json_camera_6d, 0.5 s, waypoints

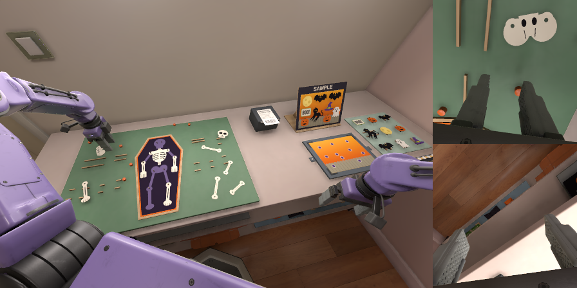R 390 194 503, 0 64 77, -96 -22 18, 94. L -473 2 707, 1 65 76, -18 -75 64, 38. Base. Head 16 50. Camera 1409, 0 -64 -77
{"right": {"position": [0.390, 0.194, 0.503], "rotation": [-0.282, 0.738, -0.613, -0.959, -0.218, 0.180], "gripper": 0.094}, "left": {"position": [-0.473, 0.002, 0.707], "rotation": [-0.983, 0.148, -0.106, -0.181, -0.749, 0.638], "gripper": 0.038}, "base": [0.000, 0.000, 0.000], "head": [0.286, 0.877]}

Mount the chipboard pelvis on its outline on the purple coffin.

{"right": {"position": [0.390, 0.194, 0.503], "rotation": [-0.282, 0.738, -0.613, -0.959, -0.217, 0.180], "gripper": 0.094}, "left": {"position": [-0.534, 0.003, 0.727], "rotation": [-0.860, 0.393, -0.326, -0.511, -0.662, 0.548], "gripper": 0.038}, "base": [0.000, 0.000, 0.000], "head": [0.286, 0.877]}
